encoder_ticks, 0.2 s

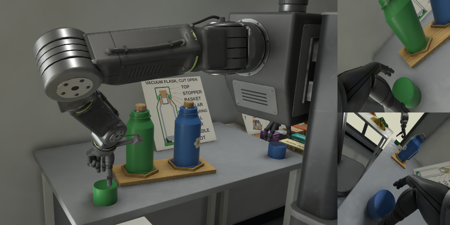R joints 88 100 -127 108 125 -40 -90, 292 -402 77, 0 0 -100, 40 92 0, 81, tips 13 -11 103, 20 88 105, 5 89 106, -8 34 55, -18 33 50. L joints 84 83 -128 125 18 -32 67, 385 309 77, 0 0 -100, -96 27 0, 81, tips 12 10 103, 20 -89 104, 5 -89 106, -8 -34 55, -18 -33 50. Torso joints 753. Base. Camera -402 738 501, 74 -62 -26, -63 -77 3
3045,3191,601,3278,3474,1590,1026,81,13,-11,103,20,88,105,5,89,106,-8,34,55,-18,33,50,3002,2994,597,3469,2258,1686,2816,81,12,10,103,20,-89,104,5,-89,106,-8,-34,55,-18,-33,50,753,0,0,2048

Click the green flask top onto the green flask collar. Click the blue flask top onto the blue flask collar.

3043,3177,581,3267,3492,1609,1006,81,13,-11,103,20,89,104,5,89,106,-8,34,55,-17,33,49,2984,2981,598,3455,2228,1693,2846,81,13,11,104,20,-89,105,5,-89,106,-8,-34,55,-18,-33,50,753,0,0,2048
